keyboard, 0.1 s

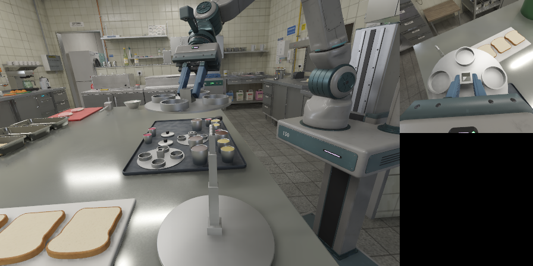R -28 57 455, -24 75 -61, -93 0 37, 27. Camera 1170, -2 33 94, 100 5 0

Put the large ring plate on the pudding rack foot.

> d6 r7 s22 q2 x26
